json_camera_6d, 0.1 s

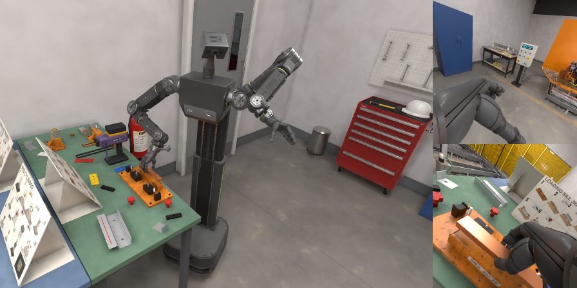R -382 153 1528, -4 90 43, -66 30 -69, 21, tips 13 23 105, 18 56 105, 3 56 105, -10 55 102, -23 53 92. L 275 -14 1102, 3 92 -38, -98 -4 -18, 81, tips 13 10 103, 18 -89 104, 3 -89 105, -11 -90 102, -24 -88 86. Base. Camera 1009, 10 -87 -49
{"right": {"position": [-0.382, 0.153, 1.528], "rotation": [0.747, 0.315, -0.586, -0.664, 0.296, -0.687], "gripper": 0.021, "thumb": [0.013, 0.023, 0.105], "index": [0.018, 0.056, 0.105], "middle": [0.003, 0.056, 0.105], "ring": [-0.010, 0.055, 0.102], "little": [-0.023, 0.053, 0.092]}, "left": {"position": [0.275, -0.014, 1.102], "rotation": [0.179, -0.381, -0.907, -0.983, -0.043, -0.176], "gripper": 0.081, "thumb": [0.013, 0.010, 0.103], "index": [0.018, -0.089, 0.104], "middle": [0.003, -0.089, 0.105], "ring": [-0.011, -0.090, 0.102], "little": [-0.024, -0.088, 0.086]}, "base": [0.000, 0.000, 0.000]}

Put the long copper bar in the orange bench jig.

{"right": {"position": [-0.381, 0.157, 1.534], "rotation": [0.739, 0.323, -0.592, -0.672, 0.297, -0.678], "gripper": 0.006, "thumb": [0.013, 0.047, 0.096], "index": [0.018, 0.043, 0.101], "middle": [0.003, 0.051, 0.103], "ring": [-0.010, 0.052, 0.101], "little": [-0.023, 0.053, 0.092]}, "left": {"position": [0.275, -0.013, 1.101], "rotation": [0.179, -0.382, -0.907, -0.984, -0.043, -0.176], "gripper": 0.081, "thumb": [0.013, 0.010, 0.103], "index": [0.018, -0.089, 0.104], "middle": [0.003, -0.089, 0.105], "ring": [-0.011, -0.090, 0.102], "little": [-0.024, -0.088, 0.086]}, "base": [0.000, 0.000, 0.000]}
